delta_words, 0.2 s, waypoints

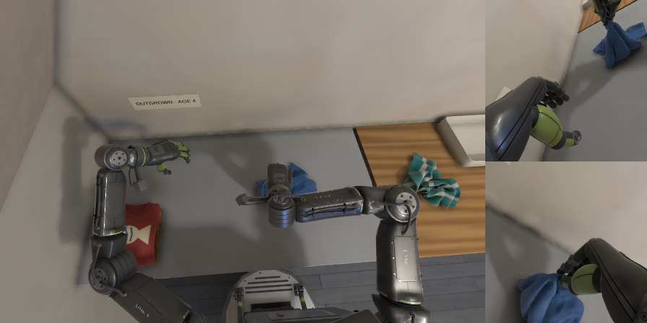R 99 724 314, 3 96 28, 11 -28 95, 0, tips 15 40 125, 22 52 126, 2 48 125, -12 47 122, -28 49 109. L -217 703 352, 12 99 9, -81 15 -57, 58, tips 15 -10 124, 21 -83 125, 4 -83 126, -13 -83 121, -28 -86 109. Base. Camera 920, 0 89 46, 100 0 0

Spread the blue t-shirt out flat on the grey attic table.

R left 22 down 24 near 9 tipnear 2t505536481i496478490m502492495r500501500l500500500 L right 0 tipaway 0t500501500i500500500m500500499r500500500l500500500 B500500499
